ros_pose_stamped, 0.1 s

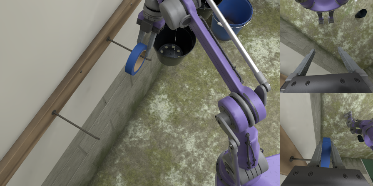R 194 -606 1140, 30 30 -91, -71 71 0, 25. L 286 -15 1287, 0 0 -100, 0 100 0, 80. Camera 330 -85 2062, -9 -37 -92, -97 24 -1
right_pose: {position: {x: 0.1938, y: -0.6058, z: 1.1400}, orientation: {x: -0.373, y: 0.902, z: 0.084, w: 0.200}}
right_gripper: {position: 0.0247}
left_pose: {position: {x: 0.2861, y: -0.0146, z: 1.2867}, orientation: {x: 0.000, y: 1.000, z: 0.000, w: 0.000}}
left_gripper: {position: 0.0800}

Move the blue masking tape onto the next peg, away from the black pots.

right_pose: {position: {x: 0.1905, y: -0.6030, z: 1.1480}, orientation: {x: -0.373, y: 0.902, z: 0.084, w: 0.199}}
right_gripper: {position: 0.0000}
left_pose: {position: {x: 0.2861, y: -0.0145, z: 1.2867}, orientation: {x: 0.000, y: 1.000, z: 0.000, w: 0.000}}
